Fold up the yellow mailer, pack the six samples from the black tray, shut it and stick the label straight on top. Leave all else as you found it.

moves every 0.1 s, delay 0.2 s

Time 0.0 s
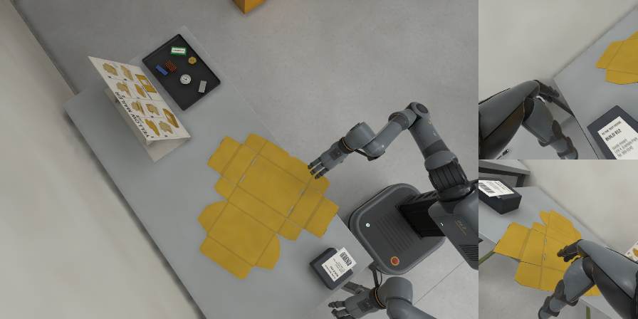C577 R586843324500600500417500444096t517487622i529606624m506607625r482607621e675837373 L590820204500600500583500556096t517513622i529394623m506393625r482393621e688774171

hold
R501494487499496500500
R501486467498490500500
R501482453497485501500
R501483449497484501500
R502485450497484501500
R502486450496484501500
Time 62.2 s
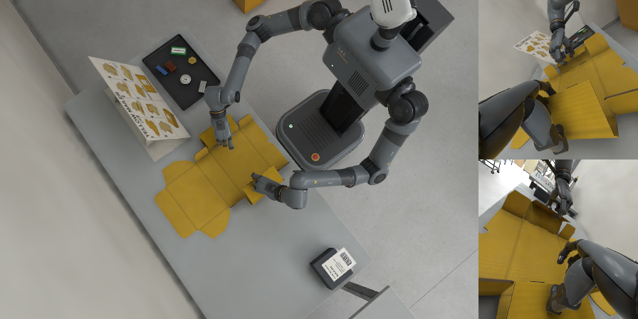C577 R485866355502599487522487403027t518517608i527576609m506544575r487540567e518826462 L522866308490599506585511449027t517483607i527423609m506457574r487460566e628840318

R502487504502495501500 L504488501499505499500m500499501e494495497
R503463502501495500500 L503463502500506500500i500503499e492492493
R501452499500494500500 L500452502500506500500t499496499i499505498m500499500r500500499
R499455497500494500500 L498454499500506500500t499492498i499509497m500500497r500500497
R490461491501493501500t500500499 L490461493499507500500t500489498i499512496m500500497
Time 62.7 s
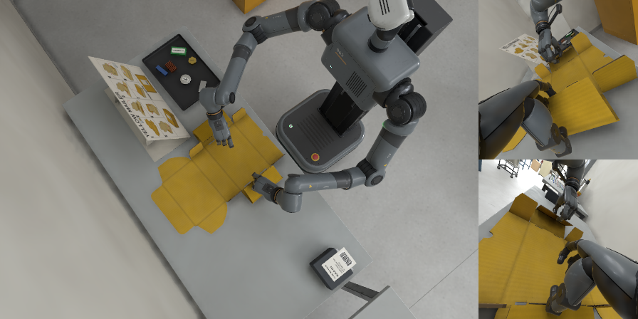C577 R485857357502600492533491406027t518516608i527576609m506544575r487540567e515821461 L523858308492600505579509439028t518485609i527424609m506457574r487460566e625836315

R482470483501492503500 L480471488497508499500t500502500i500498500m500499503r500500502
R472482476501491504500 L469483481495509499500m500500503r500500503
R465490472502490505500 L461489476494510500500i501493500m500499504
R462492470502490506500 L459492475494511500500i500496500m500498503
R464491472501491506500 L461492478494510500500i500499500m500499502
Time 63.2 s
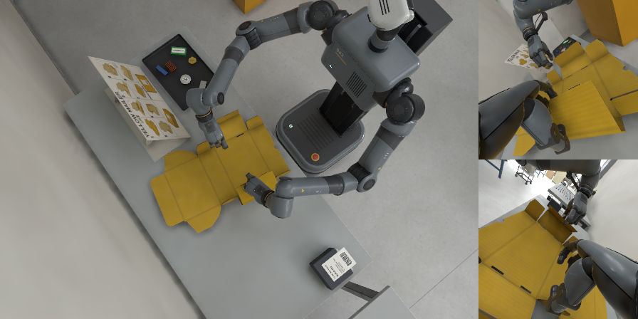C577 R473844347498600494548495412027t518516607i527576609m506544575r487540567e508810443 L510844300493600500569504427026t518483608i527424609m506457574r487460567e608822308

R479494483501495504500 L477494487496506501500i500501500
R494497495 L493497496i500502500m500500499
R500499501 Lm500500499
hold
hold
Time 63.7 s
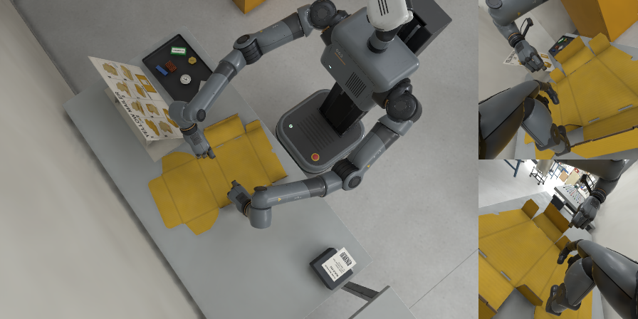C577 R464841339493600495556500417027t518516607i527576609m506544575r487540567e507801427 L500842294492600495561501421027t517484608i527424609m506456575r487460567e595810309

Lt500501503i500497506m500500504r500500501
Lt499508511i501487513m500497520r500502513
Lt499519515i502477514m500477541r500489538
Lt500524510i502476507m500445542r497453551
Lt501520502m500449526r495436537
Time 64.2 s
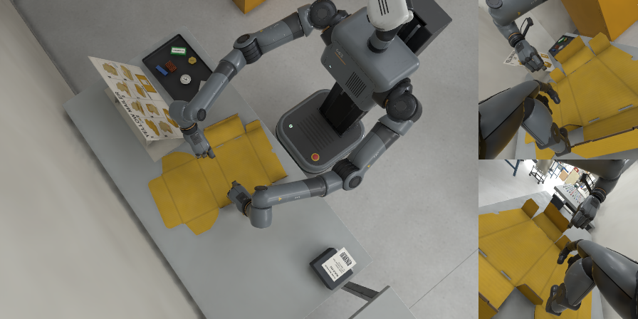C577 R464841339493600495556500417027t518516607i527576609m506544575r487540567e507801427 L500842294492600495561501421046t516493620i528409623m506451599r487461585e595810309

Lm500467507r496448513
Lt500505499m500484500
Lm500491499r499491498
hold
Rt500499503i500503504m500500503r500500501
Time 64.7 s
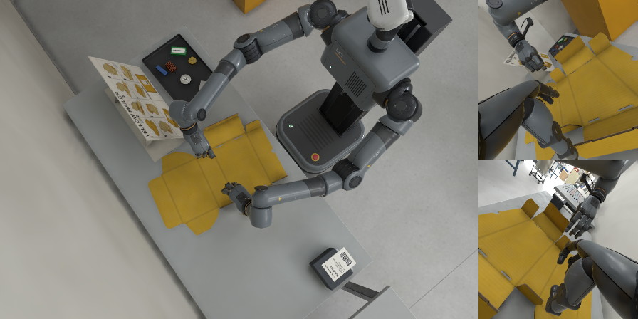C577 R464841339493600495556500417027t518516607i527576609m506544575r487540567e507801427 L500842294492600495561501421096t517513622i529394624m506395625r482395621e595810309

Rt499493511i501511512m500502518r500499512
Rt499482515i502522514m500521539r500509535
Rt500475510i502523508m500554543r497542551
Rt500480504i501513503m500553528r496559540
Rm500536508r496553516
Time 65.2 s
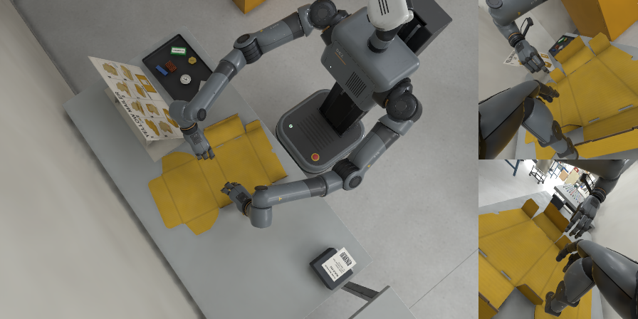C577 R464841339493600495556500417067t517499623i528599624m506566616r487551606e507801427 L500842294492600495561501421096t517513622i529394624m506393625r482393621e595810309

Rt500496499i500503499m500518500r498526500
Rr499513498
hold
Rt500499500i500501500
hold
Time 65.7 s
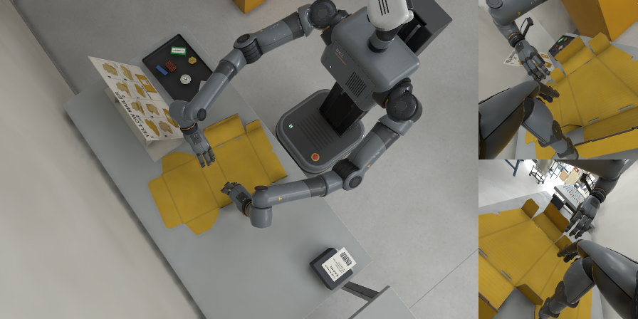C577 R464841339493600495556500417096t517488622i529606623m506607624r482606621e507801427 L500842294492600495561501421096t517513622i529394624m506393625r482393621e595810309

hold
hold
R500501501500501500500t500504501i500496501m500496500r500496500 Lt500496501i500503501m500504500r500505500
R500503502500502500500i500495501m500495500r500495500 Lt500491502i499509501m500510500r501510500
R500504503500503500500t500503501i500495501m500495500 Lt500488501i499511501m500512500r501512500
R500504503500503500500t500507501i499494500m500495500r500496500 Lt500486501i499512500m500512500r501512500
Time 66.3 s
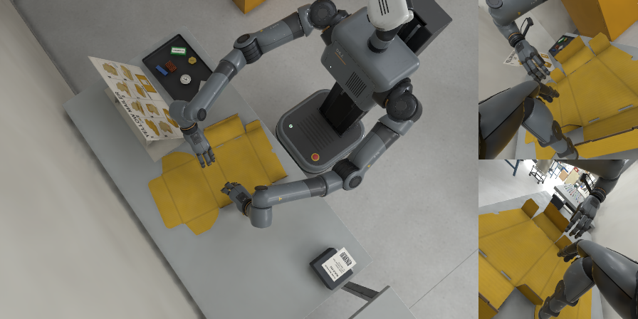C577 R464842339493600495555500416096t517489623i529603624m506605624r482605621e507802428 L500842293492600495561501421096t517511622i529396624m506396624r482397621e595810309

R501504503500503500500t500508501i499494500m500495500r500496500 Lt500488500i499511500m500512500r501512500
R501505504500503500500i500495500m500495500r500496500 Lt500488500i499511500m500512500r501512500
R500504503499503500500t500504500i500495500m500495500r500496500 Lt500488500i499511500m500512500r501512500
R500504503499503500500t500503500i499495500m500495500r500496500 Lt500497500i500501500m500501500r500504500
R500504503500503500500t500503500i500495500m500495500r500496500 Lt500485498i499508499m500504499r500504500
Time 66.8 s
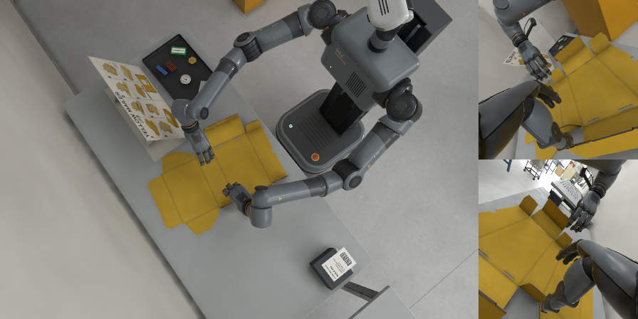C577 R464844341493600495550500413081t517499624i528594625m506597624r483598621e507805432 L500842293492600495561501421058t517491624i527416625m506416625r484417621e595810309

R500504503500503500500t500503500i500495500m500495500r500496500 Lt500498500i500504500m500504500
R501505503500503500500t500503500i500495500m500495500r500496500 Lt500499500i500501500m500501500
R501505503500503500500t500503500i500495500m500495500r500496500 Lt501487498i499509499m500506500
R500504503500503500500t500503500i500495500m500495500r500496500 Lt500501500i500501500m500502500
R500504503500503500500t500503500i500495500m500495500r500496500 Li500499500m500501500
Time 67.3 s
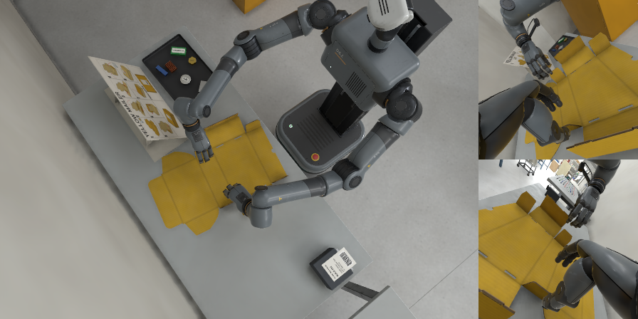C577 R464847343493600495545499411068t517503624i527586625m506589624r483592621e508807435 L500842294492600495561501421045t517483623i526422625m506421624r485422621e595810309

R500505503t500503500i500495500m500495500r500496500 Lt499508501
R500505502500502500500t500503500i500495500m500495500r500495500
R500506502t500504500i500495500m500495500r500495500
R501506502500501500500i500495500m500495500r500495500
R501507501t500504500i500495500m500495500r500495500
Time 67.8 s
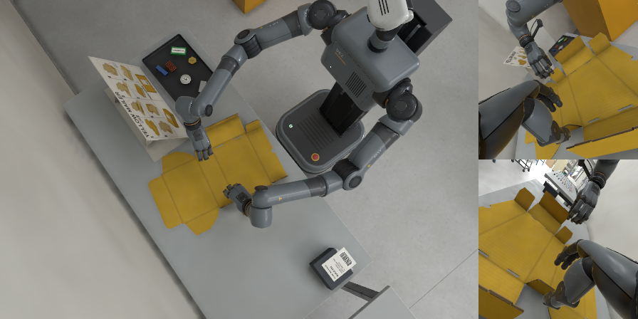C577 R464849344492600496540499409056t517507624i526578625m506581624r484585621e508809437 L500842294492600495561501421044t517483624i526423625m506423624r485422621e595810309

R500507500t500504500i500495500m500495500r500495500
R500507499t500504500i500495500m500495500r500495500
R500507500t500505500i500495500m500495500r500495500
R500508500t500505500i500495500m500495500r500495500
R500508500t499505500i500495500m500495500r500495500
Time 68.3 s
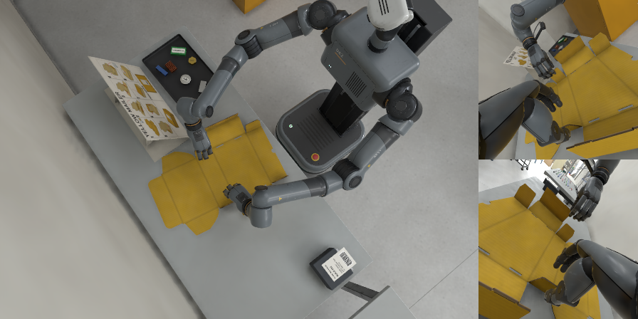C577 R464853344492600496540499408042t517513624i526570625m506573624r485577621e509811437 L500842294492600495561501421044t517483624i526423625m506423624r485422621e595810309

R500507500t499505500i500495500m500495500r501494500
R500507501t500506500i500495500m500495500r501494500
R500508501t500506500i500495500m500495500r501494500
R500507500t500506500i500495500m500495500r501494500
R501504500t500506500i500495500m500495500r501494500
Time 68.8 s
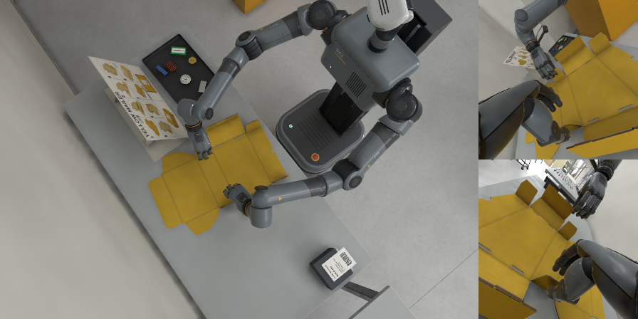C577 R464857344492600496540499408026t517521624i525562625m506565624r486568621e509812437 L500842293492600495561501421044t517483624i526423625m506423624r485422621e595810309

R501501500t500506500i499495500m500495500r501494500
Rt500506500i499494500m500495500r501494500
Rt500507500i499494500m500495500r501494500
Rt500507500m500495500r501494499
Rt500507500m500495500r501494499
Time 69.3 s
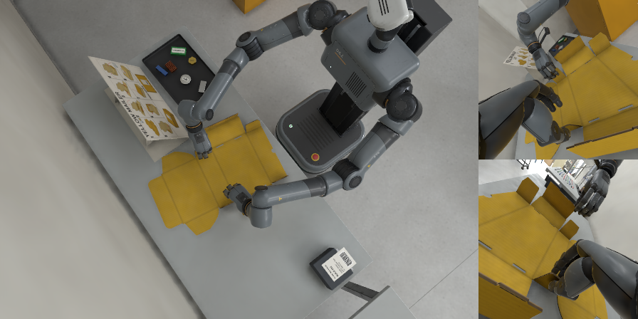C577 R464859344492600496540499408009t517530624i524554625m506557625r486559621e510812437 L500842294492600495561501421044t517483624i526423625m506423624r485422621e595810309

Rt500507500
Rt501508497i500494498m500498499r501494500
Rt503522490i499486494m500495496r500497499
Rt505534482i498480490m500491494r500494497
Rt506537480i498479489m500491495r501493497
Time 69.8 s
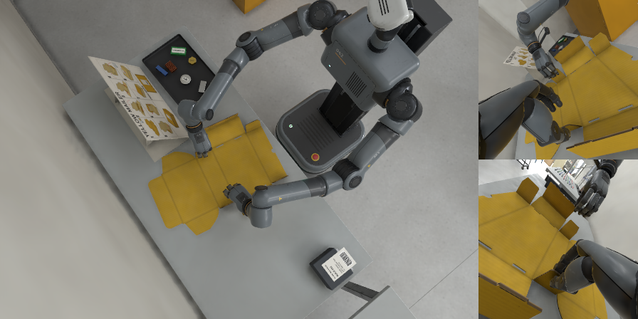C577 R464859344492600496540499408000t517536624i524551625m506552625r487552622e510812437 L500842294492600495561501421044t517483624i526423625m506423624r485422621e595810309

Ri498479489m500491495r500494497
R500500499t506536481
R501500496500497500500
R502499493500494500500
R503499491500492500500
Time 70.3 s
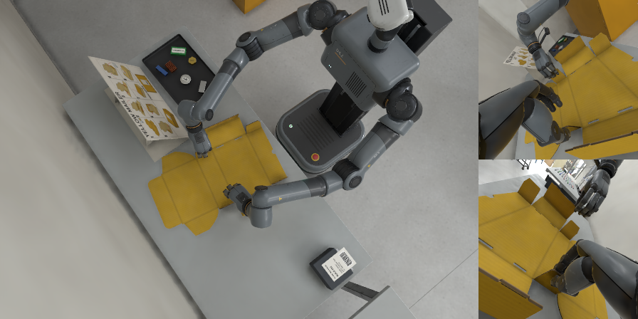C577 R464859344493600495542499409000t516537623i524550625m506551624r487552621e510812436 L500842294492600495561501421044t517483624i526423625m506423624r485422621e595810309

R504499489500491501500
R505500490501492501500
R504499491500493500500
R502499495500496500500i498477488r500496498
hold
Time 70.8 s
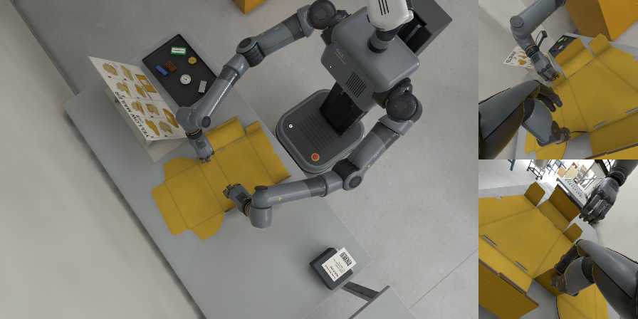C577 R466859338493600495555499417000t516538623i524551625m506551623r487551620e510808427 L500842293492600495561501421044t517483624i526423625m506423624r485422621e595810309

hold
hold
hold
L498504497500501500500t500496500i500503500m500502500r500503500
L496509495500503500500t500494500i500505500m500505500r500505500
L496511494500504500500r500505500
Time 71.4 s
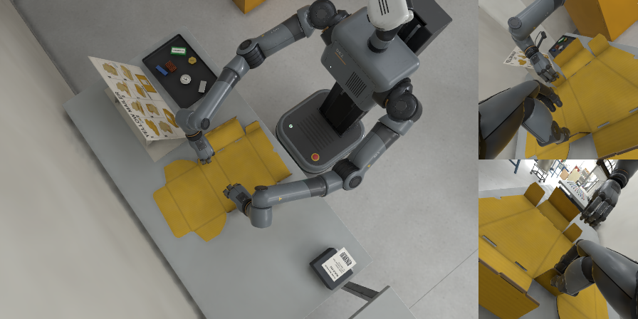C577 R466859338493600495556500417000t516538623i524551625m506551623r487551620e510808426 L499843293492600495561501421043t517483624i526424625m506423624r485423621e595809309

L496511495500504500500t500495500i500505500m500505500r500505500
L496510495499503500500t500496500i500505500m500505500r500505500
L497510495499503500500t500496500i500505500m500504500r500505500
L498510496t500496500i500505500m500505500r500505500
L498509498500501500500t500496500i500505500m500505500r500505500
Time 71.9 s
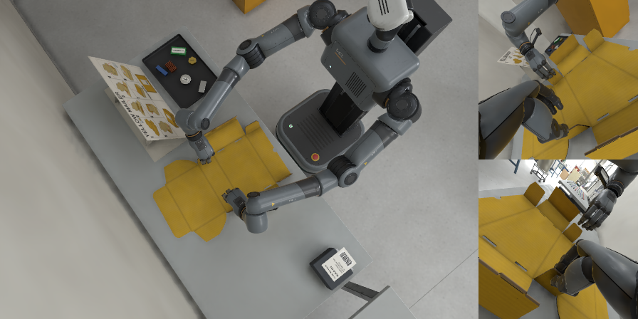C577 R466859338493600495556500417000t516538623i524551625m506551623r487551620e510808426 L497849290492600495555500417027t517475624i525432625m506431624r485431621e589804311

L499510499t500496500i500505500m500505500r500505500
Rm500492496 L500509499t500496500i500505500m500505500r500505500
L500509500t500495500i500505500m500505500r500505500
L500510500t500495500i500505500m500505500r500505500
L501512500t500496500i500505500m500505500r500505500
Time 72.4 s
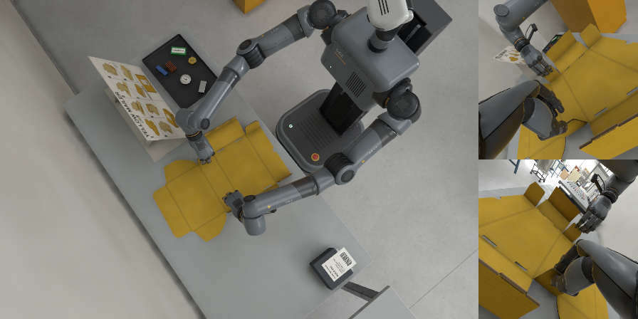C577 R466859338493600495556500417000t516538623i524551625m506551624r487551620e510808426 L497853289492600495555501416013t517469624i525440625m506439624r486439621e587803313

L500511500t500502500i500505500m500505500r500505500
L500510500i499505500m500505500r500505500
L500508501i500505500m500505500r500505500
L500504501t501489497i500504498m500501499
L500502500t500497500i500502500m500502500
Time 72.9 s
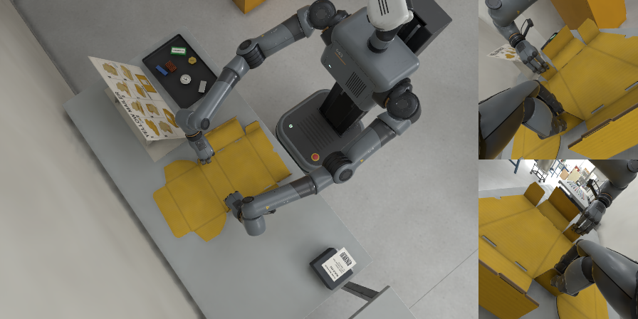C577 R466859338493600495556500417000t516538623i524551625m506551624r487551620e510808426 L497859289492600496555501416005t517469624i524447625m506447625r487447621e586803314

Lt500497499i500502499
Lt502484495i499511496m500506498r500504498
L500500500t504470486i499518491m500509495r500506497
Lt505465482i498519490m500510494
hold
Lt505466483i498520490m500510495
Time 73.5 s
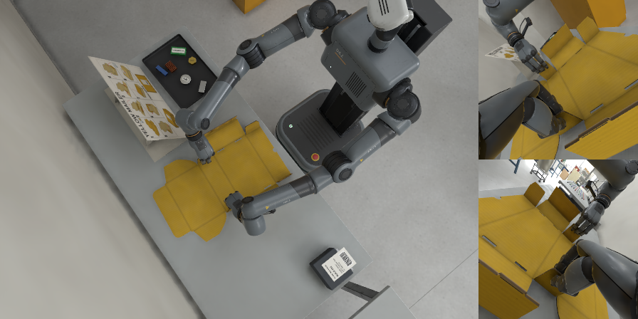C577 R466859338493600495556500417000t516538623i524551625m506551624r487551620e510808426 L497860289492600495555501416000t517464623i524451624m506449624r487449621e586803314

L500500500500500500500
Lt506466483m500511494
hold
hold
hold
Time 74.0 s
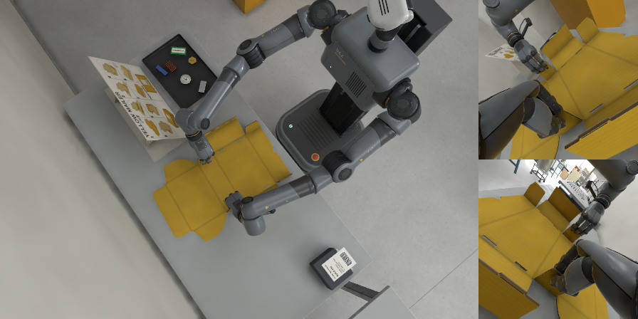C577 R466859338493600495556500417000t516538623i524551625m506551624r487551620e510808426 L497860289492600496554501416000t516464623i524451624m506450624r487448621e585803314

hold
L500500499
hold
Rt507535481i498476487m500493496r500495498
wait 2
R499499499500502500500 L502500501500497500500
R498499498500504500500 L506499503500495500500
R497499497500501501500 L509499503500494500500
